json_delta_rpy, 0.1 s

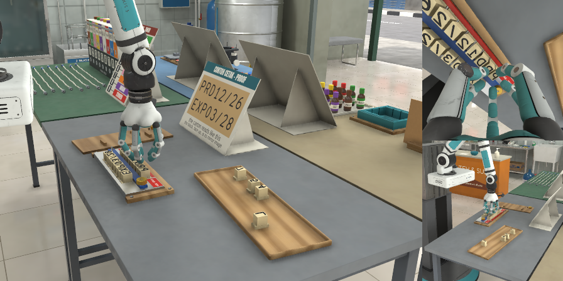R 421 82 80, 0 -1 -100, 9 -100 1, 33, tips 0 -25 147, 23 -8 146, 14 20 146, -14 20 147, -23 -7 146. Base. Camera 197 -1053 530, 33 88 -34, 94 -34 0

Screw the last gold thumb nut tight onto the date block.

{"arm": {"position": {"x": 8.7, "y": 26.5, "z": -0.2}, "rotation": {"roll": -0.2, "pitch": 0.0, "yaw": 9.1}}}
